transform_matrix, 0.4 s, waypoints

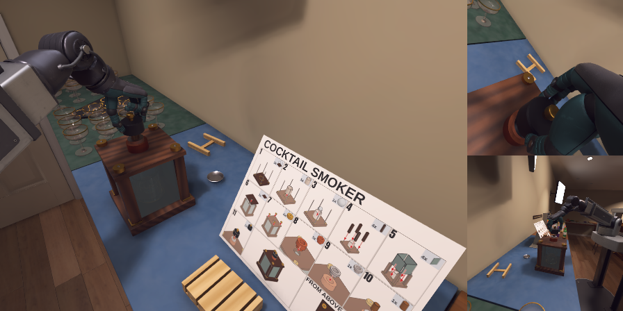R 623 230 1142, 0 0 -100, 99 17 0, 48, tips 16 15 122, 24 78 123, 7 78 123, -8 28 65, -16 31 56. Base. Camera 293 -368 1457, 65 52 -56, 61 -79 -2
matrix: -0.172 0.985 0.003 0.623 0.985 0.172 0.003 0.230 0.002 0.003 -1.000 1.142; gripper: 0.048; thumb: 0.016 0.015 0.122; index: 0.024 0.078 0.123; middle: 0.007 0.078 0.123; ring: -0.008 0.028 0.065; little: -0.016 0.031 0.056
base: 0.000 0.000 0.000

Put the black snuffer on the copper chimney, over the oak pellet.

matrix: -0.174 0.985 0.006 0.623 0.985 0.174 -0.001 0.229 -0.002 0.006 -1.000 1.131; gripper: 0.033; thumb: 0.017 0.042 0.115; index: 0.023 0.066 0.122; middle: 0.006 0.063 0.119; ring: -0.009 0.029 0.064; little: -0.016 0.031 0.057
base: 0.001 0.000 0.000
